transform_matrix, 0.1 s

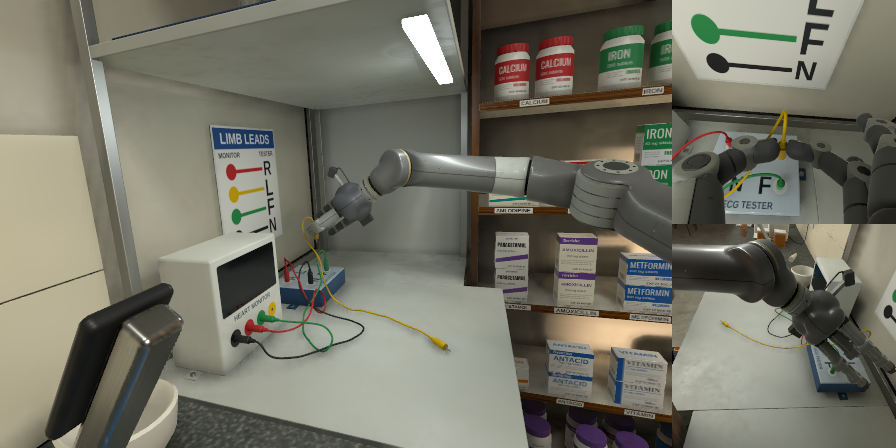R 887 343 157, 54 64 -55, 78 -62 4, 6, tips 0 -17 158, 30 94 176, 0 12 160, -30 94 176. Base. Camera -29 563 352, 94 -29 -19, -30 -95 -6
matrix: 0.318 0.782 0.536 0.887 0.447 -0.622 0.643 0.343 0.836 0.035 -0.547 0.157; gripper: 0.006; thumb: 0.000 -0.017 0.158; index: 0.030 0.094 0.176; middle: 0.000 0.012 0.160; ring: -0.030 0.094 0.176
base: 0.000 0.000 0.000

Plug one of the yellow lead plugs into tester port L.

matrix: 0.299 0.782 0.547 0.910 0.414 -0.623 0.663 0.367 0.860 0.028 -0.510 0.134; gripper: 0.000; thumb: 0.000 -0.009 0.154; middle: 0.000 -0.001 0.152
